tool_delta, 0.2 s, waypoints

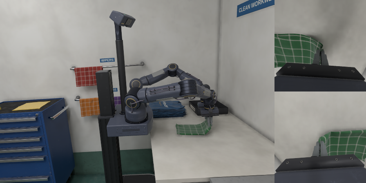R 477 542 1199, 9 99 7, -98 8 18, 3. L 501 541 1328, 6 99 -10, 98 -8 -17, 4. Base. Camera 1420, -1 22 98, 100 7 0

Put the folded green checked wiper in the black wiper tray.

R499506481503500500498 L498494481496500499496 B500500500
